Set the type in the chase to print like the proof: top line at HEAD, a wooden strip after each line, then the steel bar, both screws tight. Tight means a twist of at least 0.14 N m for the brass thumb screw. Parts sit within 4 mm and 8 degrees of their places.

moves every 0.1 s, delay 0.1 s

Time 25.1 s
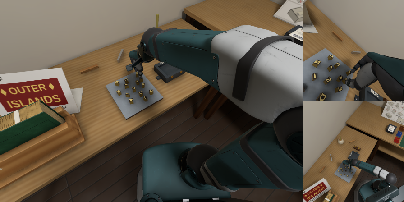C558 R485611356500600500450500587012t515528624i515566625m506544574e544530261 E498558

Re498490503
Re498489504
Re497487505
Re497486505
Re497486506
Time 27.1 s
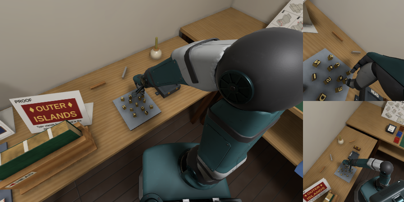C558 R484649356500600500450500587012t515528624i515566625m506544574e532532281 E498558

Re491485515
Re491485516
Re491486516
Re491486516
Re491487516
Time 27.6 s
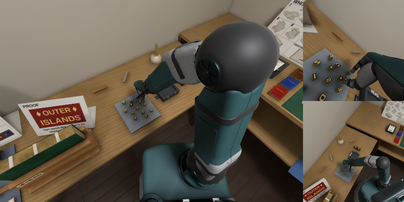C558 R484660356500600500450500587012t515528624i515566625m506544574e527535290 E498558

Re491488516
Re491489516
Re491489516
Re491490516
Re491490516
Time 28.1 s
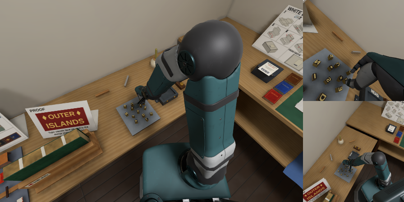C558 R485670356500600500450500587012t515528624i515566625m506544574e523539297 E498558

Re491491516
Re491491516
Re491492516
Re491493516
Re491493516
